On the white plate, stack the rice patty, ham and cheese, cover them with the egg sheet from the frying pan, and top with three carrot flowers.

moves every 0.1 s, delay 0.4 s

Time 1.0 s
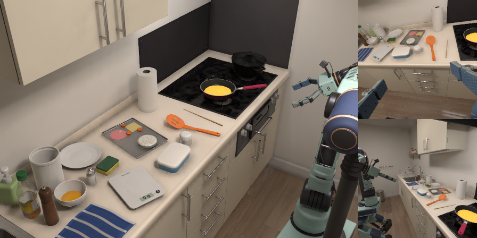C533 R625717618418554521525500597138e636675527

hold
R500498500
R500493500e500493500
R500486500e500484500
R500479500e500479500
R500475500e500479500
R500475500e500479500
R500476500e500479500
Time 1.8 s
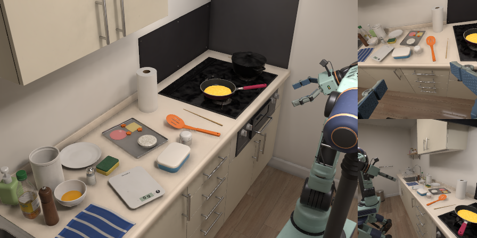C533 R625713618418554521525500597138e636672527

R500480500e500480500
R500481500e500480500
R500481500e500480500
R500480500e500480500
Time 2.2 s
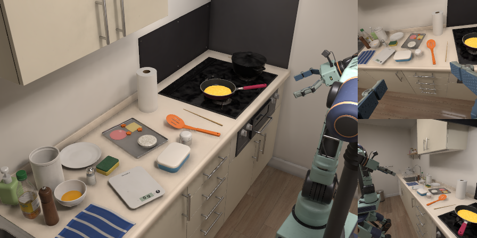C533 R625703618419554521525500597138e636663527

R500479500e500480500
R500481500e500480500
R500481500e500479500
R500483500e500479500
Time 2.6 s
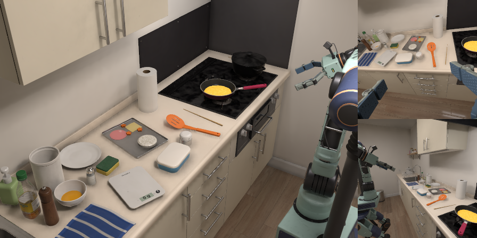C533 R625694618419554521525500597138e636654527

R500488500e500481500
R500494500
hold
hold
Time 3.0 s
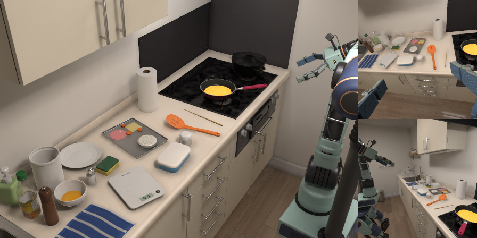C533 R625686618418554521525500597138e636645527

hold
hold
B501501500
B506505500
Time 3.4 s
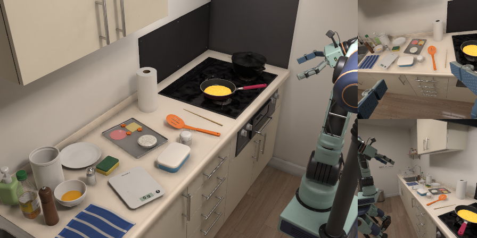C533 R625684618418554521525500597138e636642527

B513510500
B520516500
B526521500
B532526500
B537529500
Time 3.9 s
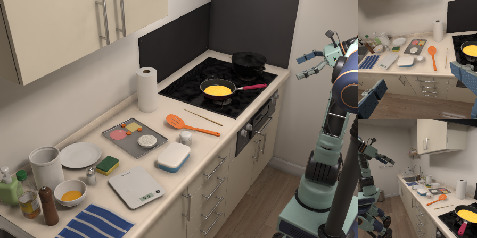C533 R622684618418554521525500597138e633642527

B541532500
B544534501
B546536501
B546537500
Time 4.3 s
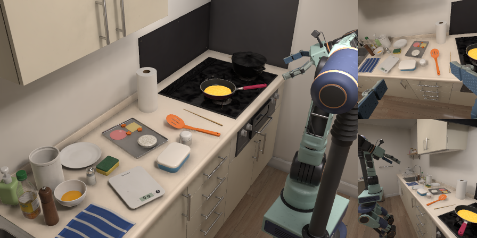C533 R605684618418554521525500597138e616642527

B544536500
B543535500
B540532500
B538530500
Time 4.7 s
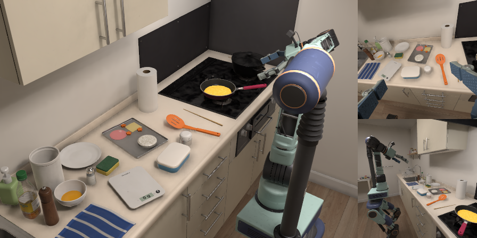C533 R580684618418554521525500597138e591642527

B533526500
B526521500
B520516500
B514511500
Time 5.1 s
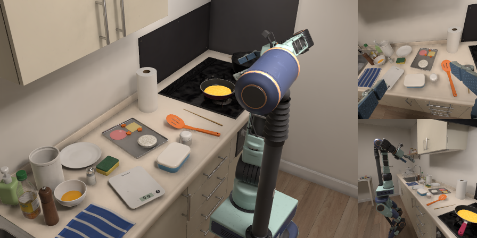C533 R557684617418554521525500597138e568642526

B507505500
hold
hold
hold
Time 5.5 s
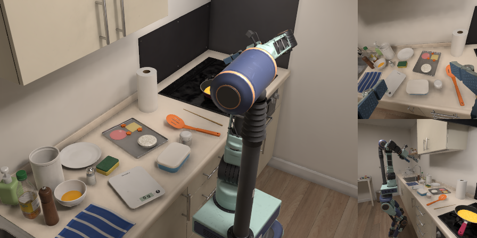C533 R545684617419554521525500597138e556642526

hold
R488508505499501498500
R474516510498502496500
R462523513497503494500
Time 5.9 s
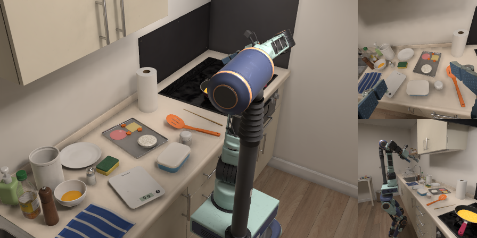C533 R545684617418554521525500597138e556642526

R459526515497505492500
R458529515497505492500
R457531515496505492500
R459532515496505491500
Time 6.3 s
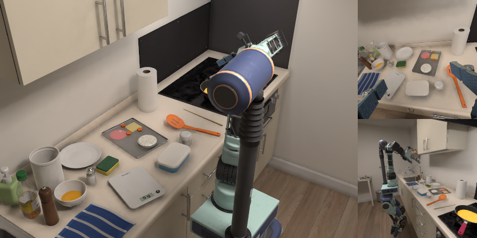C533 R535690621422559522528501596138e554642525

R460534514496505491500
R461535514497505491500
R462537514497505491500
R463539513496506491500
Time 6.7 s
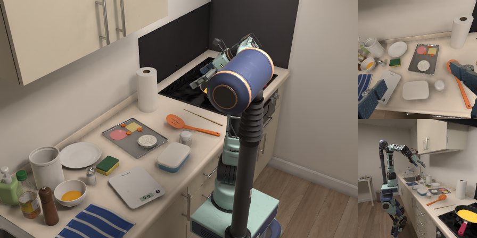C533 R517703628431569523534503594138e551642525

R465540512496506491500
R466542511496506491500
R469543510496505491500
R470545509496505491500
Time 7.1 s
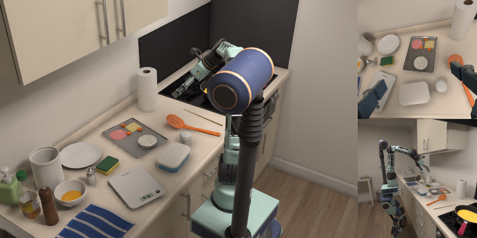C533 R501719633443579522541504591138e550643532

R472545509497506491500
R474547507496506490500
R476548506496506490500
R478549506496506491500
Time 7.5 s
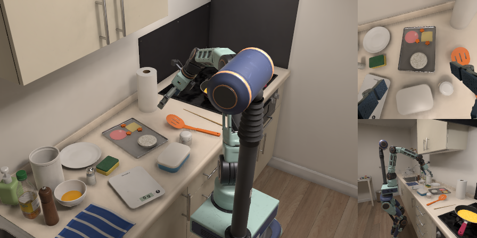C533 R487738638456587521548504587138e546646545

R481547505496505491500e473520528
R486538503497504493500
R490528501498503495500
R495514500
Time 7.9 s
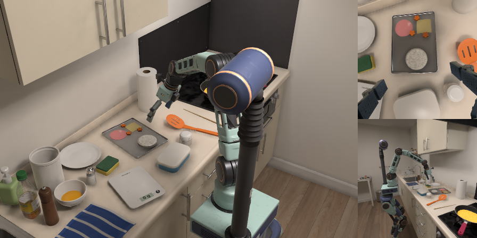C533 R476759641471594518556502583138e535653559

R498504500500500499500
hold
hold
R496512502498500496490
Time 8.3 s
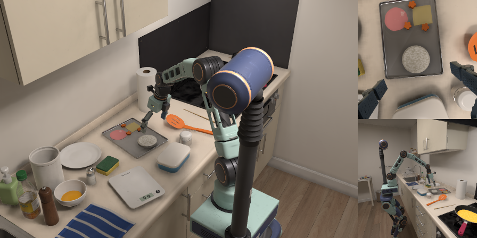C533 R471772642479597515560500580138e527660566

R491524506495500492475
R485534509492500490500
R485537510491500489477
R488532507493499490500
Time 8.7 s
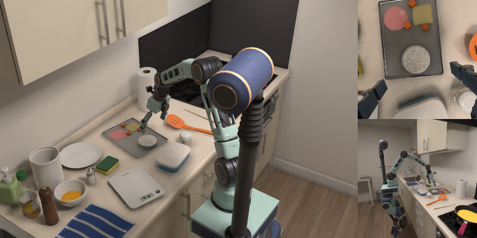C533 R471773642482597514560500580137e525661567

R491523505495499493500
R495511503498500497500
R498504502500500499500
hold
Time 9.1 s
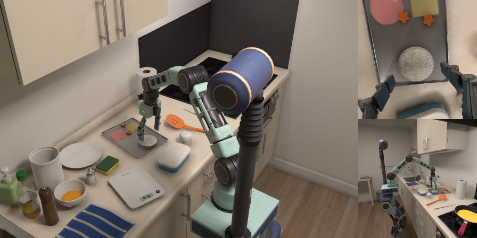C533 R465788646497600502559500581106e512678579

hold
hold
hold
R500509500
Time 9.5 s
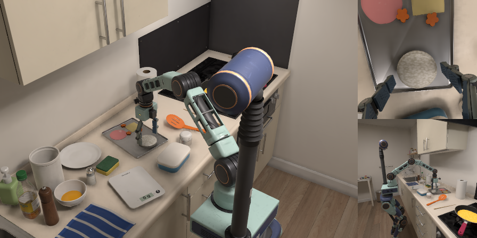C533 R464791646500600500559500581106e509683581

R499519500
R499522500
R499516501
R500508500
hold
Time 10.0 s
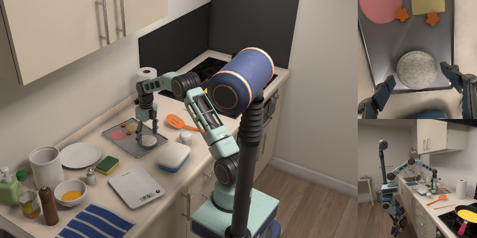C533 R464795646500600500559500581106e508684582

hold
R500501500500500500490e504500502
R500499500500500500490
R500499500500500501490
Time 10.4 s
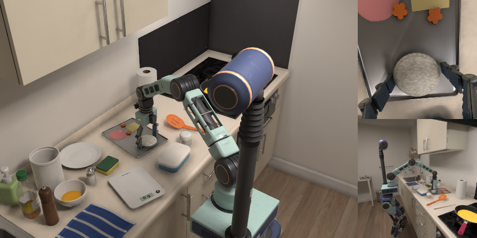C533 R464798647500600500559500581107e508686582

R500500500500500500483
R499501499
hold
hold
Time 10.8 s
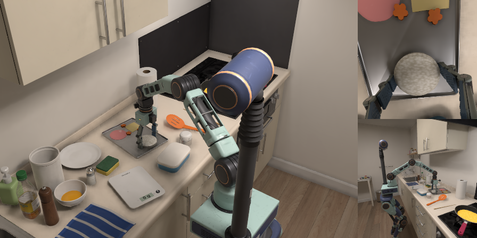C533 R464797647500600500559500581095e509685583

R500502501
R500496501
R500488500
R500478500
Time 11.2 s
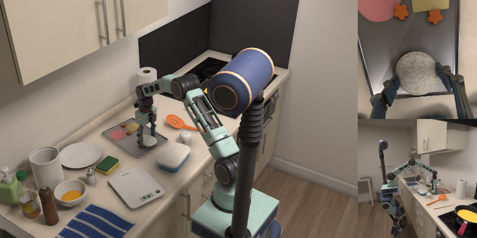C533 R464797646500600500559500581082e509685582

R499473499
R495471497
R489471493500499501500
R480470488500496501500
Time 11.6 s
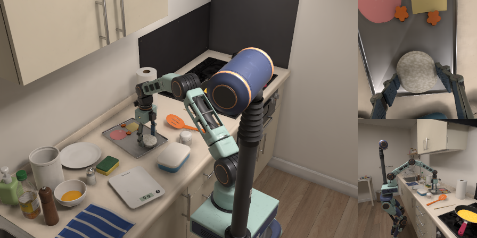C533 R464792647501600500559500581081e509683581

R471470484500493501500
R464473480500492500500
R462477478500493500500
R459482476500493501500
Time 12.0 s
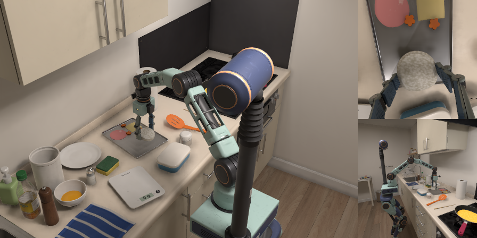C533 R459779644499600500557500582081e509678577

R457487475500492502500
R455493475500492501500
R454497474501492501500e480515494
R456503475501492502500e480516496
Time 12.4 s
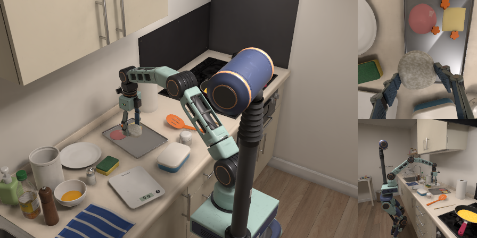C533 R442769635498600501547500588081e503678572

R460506477500493502500
R465510481500494501500
R471514484500495501500
R478513488501496501500
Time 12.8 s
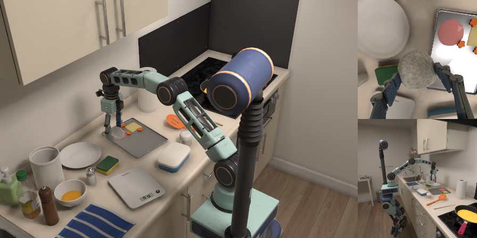C533 R423768624497600501536500593081e494684569

R485509492501497501500
R492505496
hold
hold
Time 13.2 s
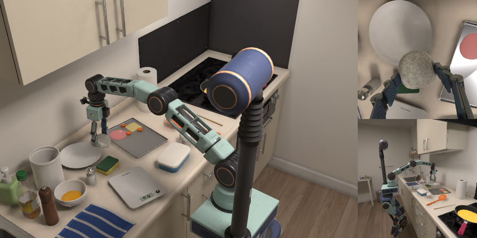C533 R410773617496600501529500596081e486693567

hold
hold
R492504497500500502500
R483509495500500503500
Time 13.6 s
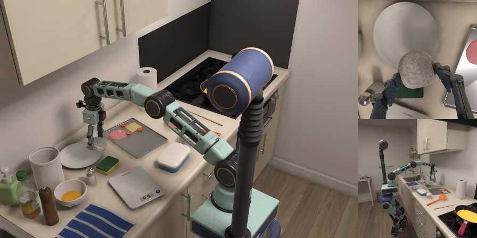C533 R408775616495600502527500596081e484695567

R478514493500500503500
R479515495501500503500
R482515496501500503500
R486515499501500503500
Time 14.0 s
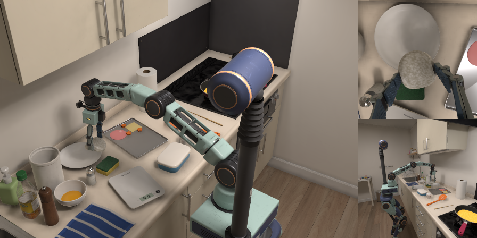C533 R404776615493600502527500596081e483697567

R490516502501500503500
R492516503501500503500
R494515503501500503500
R494512503501500503500
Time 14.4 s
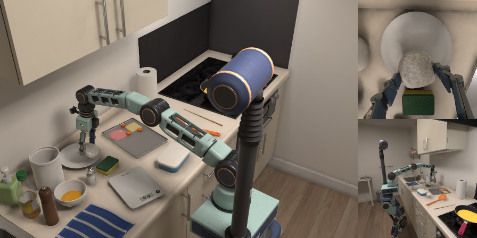C533 R396783613489599503527500596081e479705566

R494508504501500503500
R494506504502500504500
R492503505503500504500
R490499506503500504500
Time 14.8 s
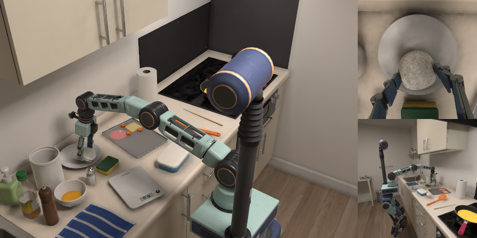C533 R393790614485599504527500596081e479708567

R488499507503500505500
R489500507502500504517
hold
R497501501
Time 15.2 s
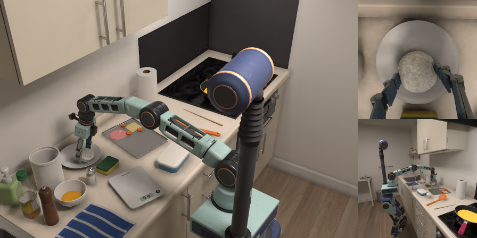C533 R390791617480598508527498596081e479708567

R499499500
hold
hold
R501489500500500500510
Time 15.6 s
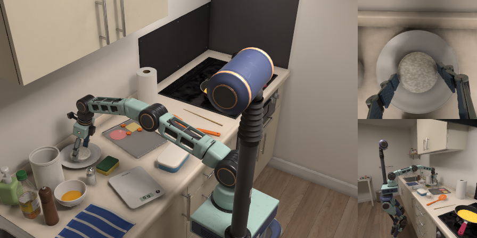C533 R387791618477597509527497596098e478710567

R504477501500500501503
R513468509501500502500
R524470518501500502479
R532478527500500503500
R537488533500500505481
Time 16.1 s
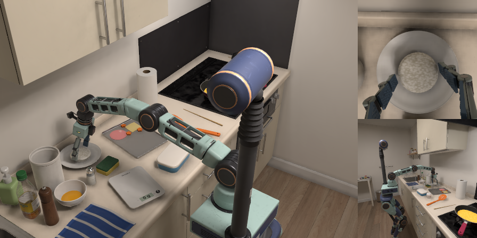C533 R387788618476597509527497596104e479706567

R539494536500501505500e535475520
R540496536501501505476e535480520
R539498536501501505500
R540500537500501506479
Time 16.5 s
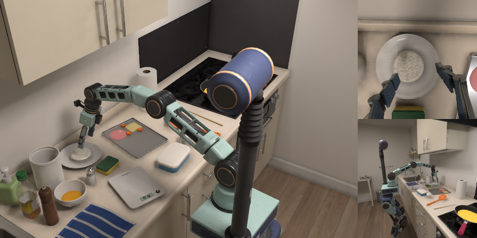C533 R398777627472595510528498596085e490691571

R539503537500501505500
R536507534501500504489
R528510527501500503500
R520512519500501502500
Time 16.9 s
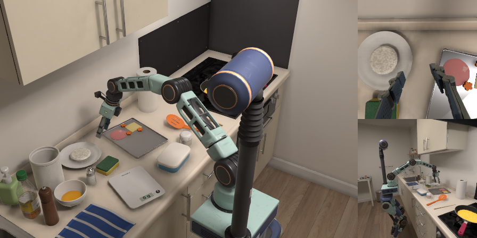C533 R416776643464593512529499596056e505684579

R509508510
R503504502
R500500500501500500500
hold
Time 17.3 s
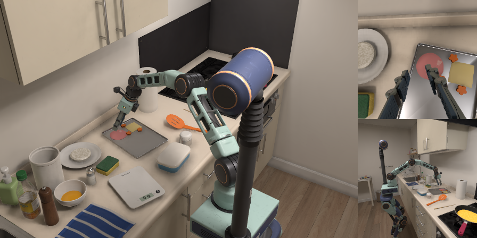C533 R430779656459590513530500595041e514685586

hold
R494512502500502500500
R488524504500504500500
R485530504500505500500
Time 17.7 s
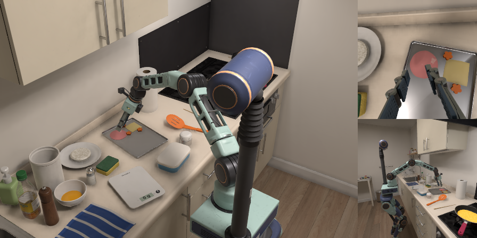C533 R431781657458590513530500595041e515685586

R487525504500504500500
R491519503
R493515503500501500500
R496508502
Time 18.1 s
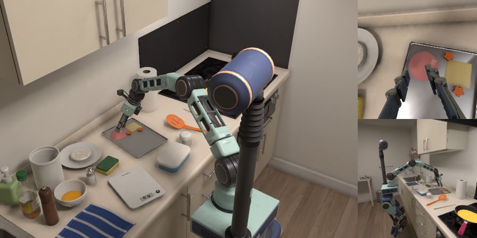C533 R428787658459590515534500594041e510691587

hold
hold
R500503500500500500490
R500504501500500500490
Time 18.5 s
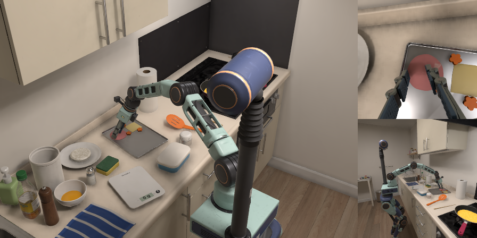C533 R424795660460590516537500593041e507697588

R501504502500500500490
R501504502499500500490
R501504502499500500490
R500505502500500500490
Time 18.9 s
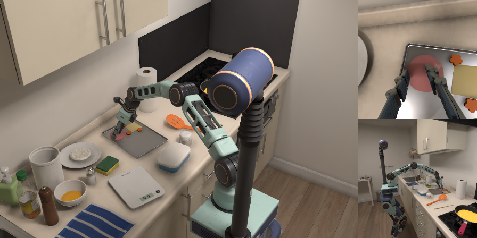C533 R424795660459590516537500593035e507697588

R500505501500500500490
R500505501499500500492e503505504
R501503501499500500495
R501501501
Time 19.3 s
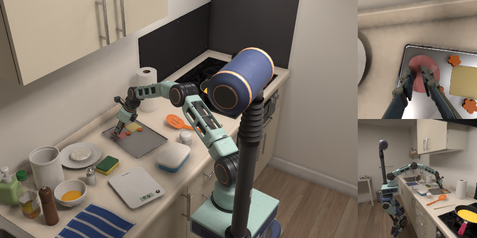C533 R425795661459590516537500593016e507698589

R500494500
R500485500
R500473500
R498465497500499499490
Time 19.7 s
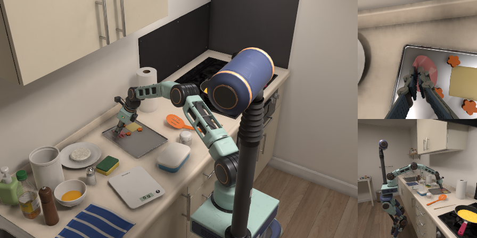C533 R425796662459590516537500593005e508698590

R489460490
R479461483500498500500
R471466477500497500500
R467472474500496500500
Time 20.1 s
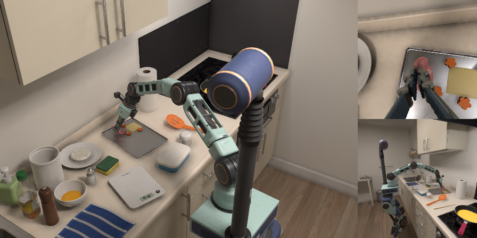C533 R424785661459590516536500593005e508693587

R463483470500497500500
R463495469500497500500
R463509470500497500500
R466518473500497501500
